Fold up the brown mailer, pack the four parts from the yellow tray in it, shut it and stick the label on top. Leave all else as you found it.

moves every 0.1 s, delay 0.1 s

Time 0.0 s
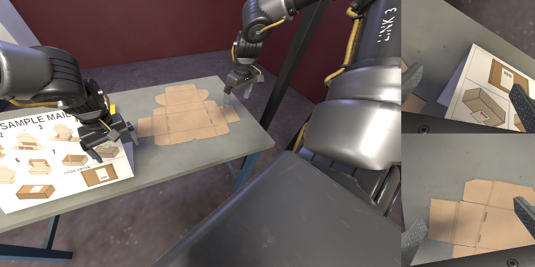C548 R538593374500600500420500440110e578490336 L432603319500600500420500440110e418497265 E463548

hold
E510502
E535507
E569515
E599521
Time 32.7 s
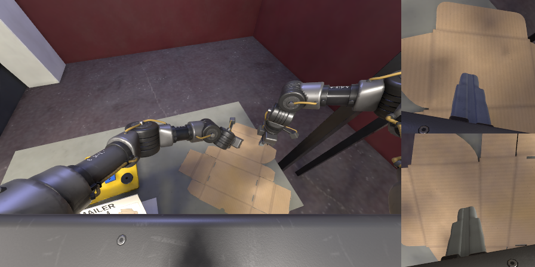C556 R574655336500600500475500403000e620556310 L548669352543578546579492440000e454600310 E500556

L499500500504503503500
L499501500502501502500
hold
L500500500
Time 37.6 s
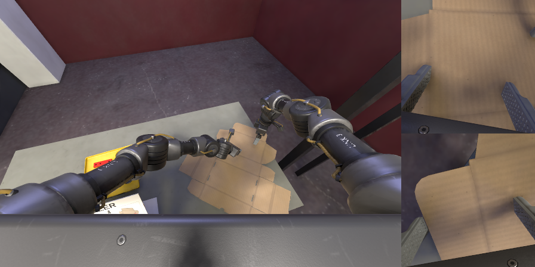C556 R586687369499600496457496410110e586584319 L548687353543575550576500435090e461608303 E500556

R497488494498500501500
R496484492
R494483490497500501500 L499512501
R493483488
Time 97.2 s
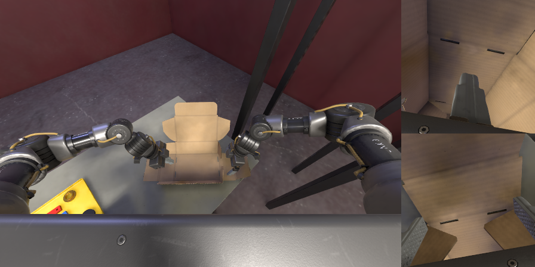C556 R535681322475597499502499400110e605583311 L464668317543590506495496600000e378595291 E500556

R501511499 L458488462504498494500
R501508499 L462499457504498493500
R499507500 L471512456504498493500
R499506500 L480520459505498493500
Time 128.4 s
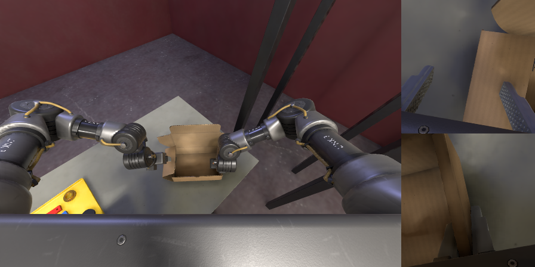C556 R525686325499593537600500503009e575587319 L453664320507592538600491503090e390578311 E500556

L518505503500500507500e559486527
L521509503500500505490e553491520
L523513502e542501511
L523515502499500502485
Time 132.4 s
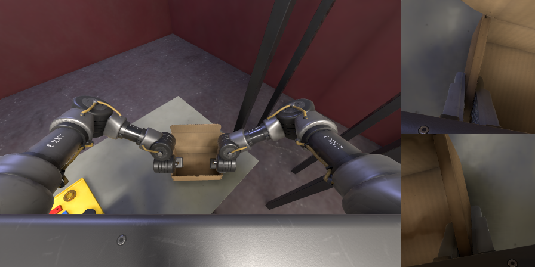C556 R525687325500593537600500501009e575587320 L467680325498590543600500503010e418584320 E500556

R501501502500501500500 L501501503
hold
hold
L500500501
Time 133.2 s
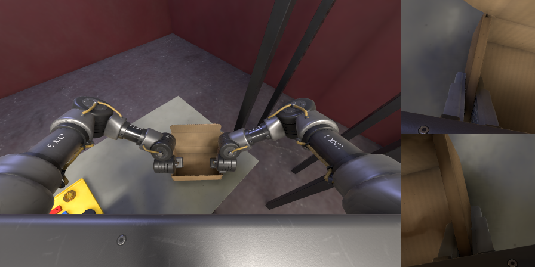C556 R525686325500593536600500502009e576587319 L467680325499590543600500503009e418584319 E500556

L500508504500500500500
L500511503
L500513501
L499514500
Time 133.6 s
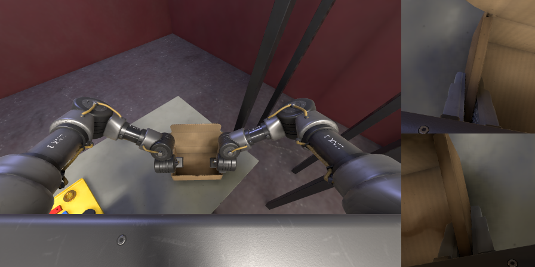C556 R525686325500593536600500501010e575587319 L467682326499590543600500502010e418585319 E500556

L500514500
L500513500
L500513500
L500515500
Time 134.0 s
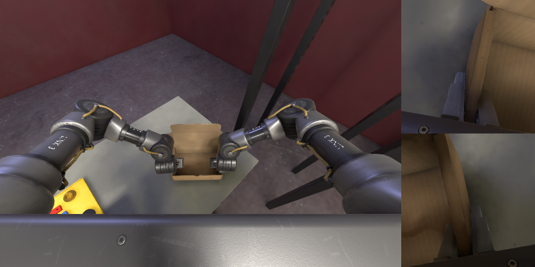C556 R525686325500593536600500501009e575587320 L467685326499591542600500503010e417586319 E500556

L500516501
L499516502
L499516502
L499517502
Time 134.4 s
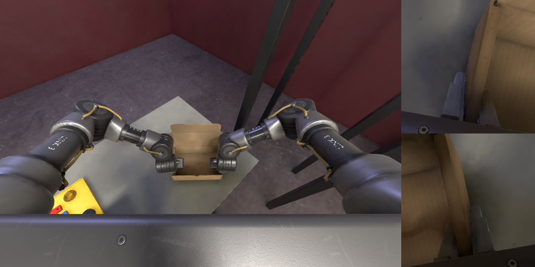C556 R525686325500593536600500501009e575587320 L467686326499592539600500503010e417587319 E500556

L499516503
hold
hold
hold
hold
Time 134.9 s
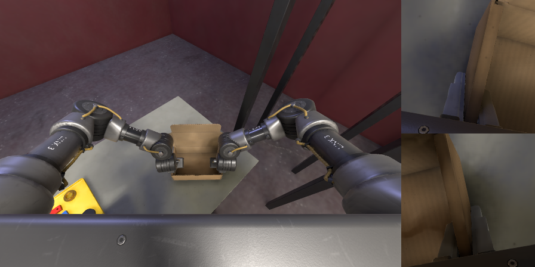C556 R525686325500593536600500501009e575587320 L467687326499593537600500503010e417587319 E500556

R499500502505499500515 L499506504506501500514
R499498502508499500500 L499497504
R499494502 L499491504
R500489500 L499485503
R500478496 L500476497503501501500
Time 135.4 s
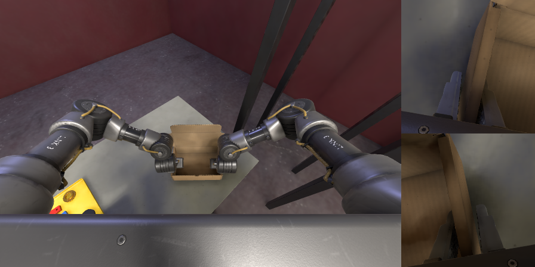C556 R525685325499591541600500501024e575587319 L467685325499592539600500502024e417586318 E500556

R500466491500500500500 L501466492500501500500e506481508
R499455488497500500500e485466514 L502455488497500500500e512469513
R502451487496501500476e475448518 L498451486496499500540e521452518
R513460487496508501500e478444517 L481457482497493500540e522447517
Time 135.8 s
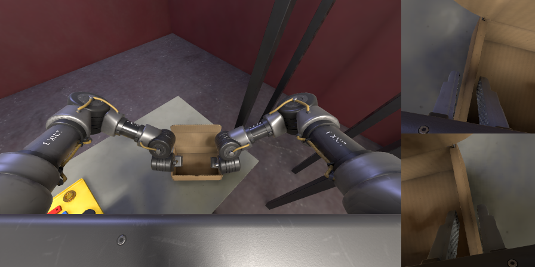C556 R525674322499591541600501502024e573581322 L467673323500592540600500501024e418579321 E500556

R526473486495516502500e494458510 L461468478498486501540e506461511
R533483487495521503500e511475505 L448478476499482501539
R532486488495522503500 L444484476499482501500
R526490490495521503500 L443491478499484500500
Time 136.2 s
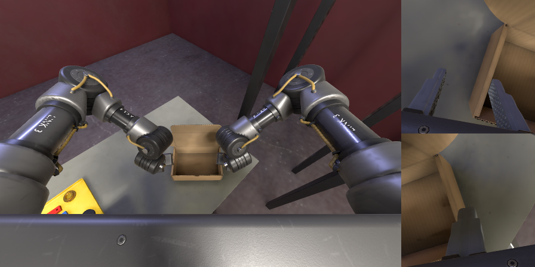C556 R532661317502594535599504485000e570564326 L455659315495593537599499515062e421564326 E500556

R519493492495521504500e512485500 L442497478499485500500
R513495494496521504500e504481502 L441502478499487501500
R510496495496521504500 L441505477499488501500
R507497495496521504500 L441506478499488500500
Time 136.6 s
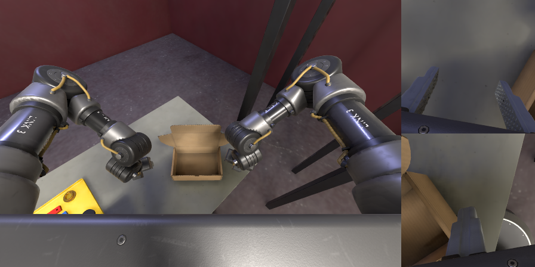C556 R541658313506596529591507458000e575558327 L434657307488593535594499534073e406563322 E500556

R506497495495521504500 L443506479500488500500
R503498496496522504500 L443506479500488500500
R502499497496522504500 L443506478500488500500
R501500496496521504500 L443506478500488500500e413501402
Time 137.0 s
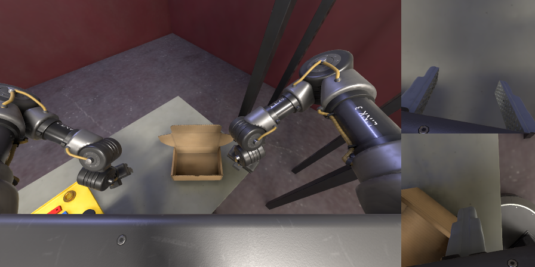C556 R543657312508597521575509434000e579556326 L412660298483593531587500549073e377565306 E500556

R500500496496520504500 L443506478499488500500e427498394
R500500496496521504500e513505498 L443505478499488500500e444489396
R500500497496521504500e514505497 L443503480500489499500e461478406
R500501498495521504500 L444504480501489499500
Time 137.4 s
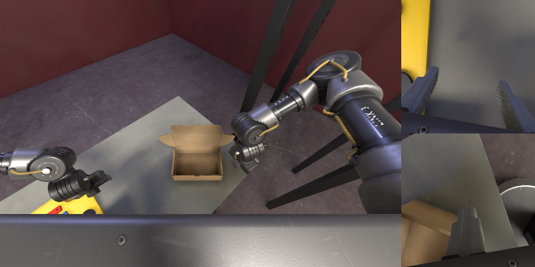C556 R544657311508599514553508415000e584557326 L390662290478594527578501562073e350564269 E500556

R500501498495521505500 L445505480501489499500
R499500498496521505500 L445505479500488499500
R499500497496521504500 L447505480500489499500
R498500497496521504500 L453504483500490500500
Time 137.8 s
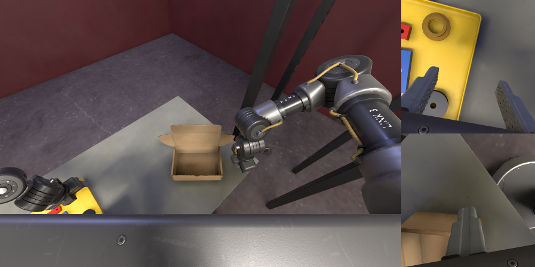C556 R543657310504600506526505404000e589558324 L368664282474594523568500574073e341555242 E500556

R499500498496520504500 L462503486500492500500
R500500499498513503500 L478502492
R500501500499506501500 L491501496500498500500
hold
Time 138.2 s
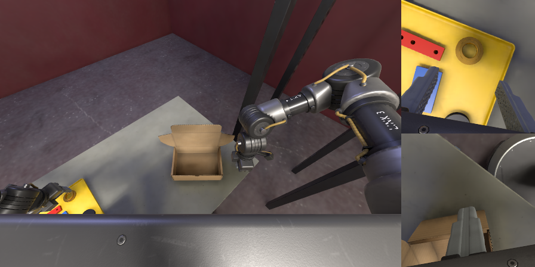C556 R543657309501600501501501400000e594559323 L353665277472594520559500581073e341551232 E500556

hold
hold
hold
hold
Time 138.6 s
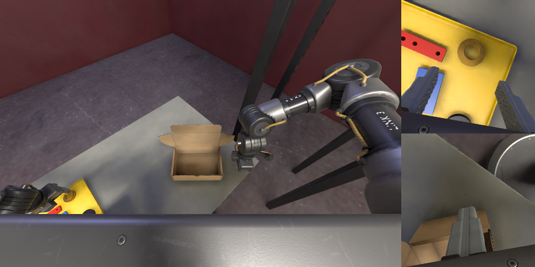C556 R542657309501600501500501400000e593559323 L352665277472594520559500581073e341551232 E500556

R501500499 L500499499
L500499498
hold
hold
hold
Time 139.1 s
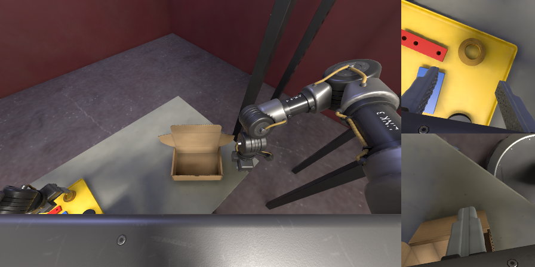C556 R543657309501600501500501400000e593559323 L352665276472594520559500581073e341551231 E500556

hold
B492500498
B477500495
B461500492
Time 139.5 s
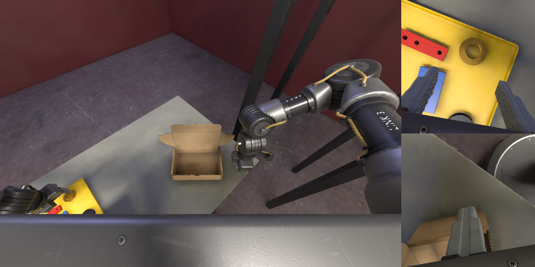C556 R543657308501600500500500400000e593559323 L352665275472594520559500581073e341550231 E500556

B452501489
B451501488
B457500490
R500501503 B470500495
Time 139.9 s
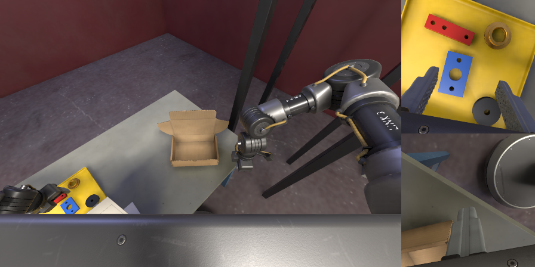C556 R542656309501600501500501400000e593559328 L352665277472594521559500581073e340551236 E500556

hold
hold
hold
hold
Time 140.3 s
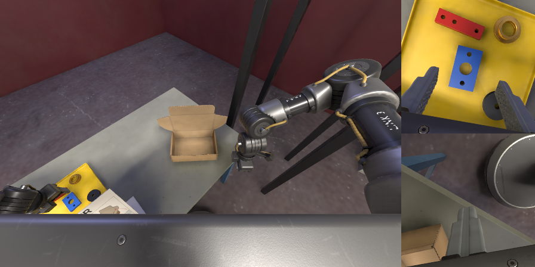C556 R543657308501600501500501400000e594559323 L352665276472594520559500581073e341550231 E500556

hold
hold
hold
hold
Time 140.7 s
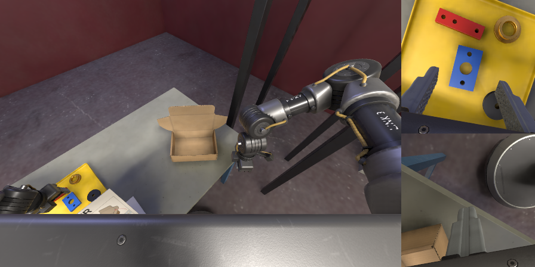C556 R543656309501600501500501400000e593559324 L352665276472594521559500581073e341551232 E500556

hold
hold
hold
L499509499
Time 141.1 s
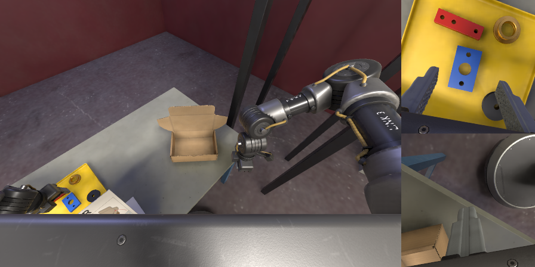C556 R542657308501600501500501400000e593559323 L352665276472594520559500581073e341551231 E500556

L498518500
L497522501
L497517502
L499510500
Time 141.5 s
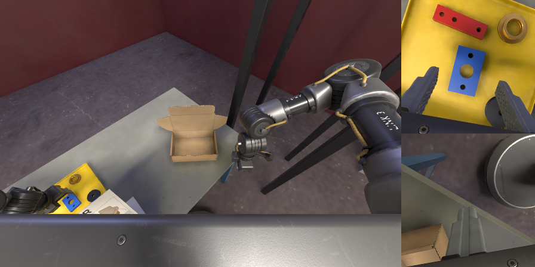C556 R543657308501600501500501400000e593559323 L351671276472594520559500581073e341553235 E500556

hold
hold
L500500500
hold
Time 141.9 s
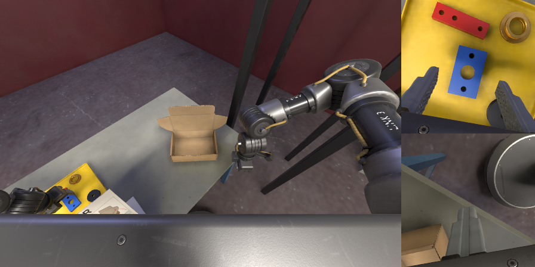C556 R542657308501600501500501400000e593559323 L351673276472594520559500581073e341554237 E500556

L500506501
L499514502
L498522502
L498526502
